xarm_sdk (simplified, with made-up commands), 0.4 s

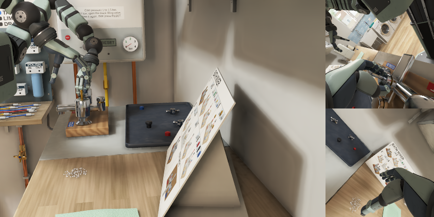R 402 -210 248, 0 0 -100, 100 0 0, 81, tips 13 -10 103, 18 89 104, 3 90 105, -11 90 102. L 348 174 127, -3 -6 -100, 15 99 -7, 35, tips 13 -16 104, 20 -64 105, 5 -63 105, -8 -34 53. Base. Camera 663 -1212 433, -1 97 -26, 100 0 -2
right.set_servo_cartesian([401.9, -209.6, 248.5, -179.9, 0.0, 90.0])
right.set_gripper_position(850)
right.move_thumb(12.5, -10.3, 103.3)
right.move_index(17.7, 89.0, 104.3)
right.move_middle(3.3, 89.6, 105.3)
right.move_ring(-10.5, 89.9, 102.2)
left.set_servo_cartesian([348.2, 173.7, 127.3, -176.2, -1.4, 171.5])
left.set_gripper_position(369)
left.move_thumb(13.4, -16.3, 104.4)
left.move_index(20.1, -64.4, 105.5)
left.move_middle(5.1, -63.3, 105.4)
left.move_ring(-8.2, -34.0, 53.3)
base.move(0.0, 0.0, 0.0)

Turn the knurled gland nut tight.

right.set_servo_cartesian([401.9, -209.0, 248.6, -180.0, 0.0, 90.0])
left.set_servo_cartesian([347.4, 174.2, 127.7, -176.4, -2.1, 183.2])
left.set_gripper_position(177)
left.move_thumb(12.5, -18.8, 104.4)
left.move_index(20.2, -57.0, 105.5)
left.move_middle(5.1, -62.4, 105.3)
left.move_ring(-8.2, -34.0, 55.3)
base.move(-0.1, 0.0, 0.0)
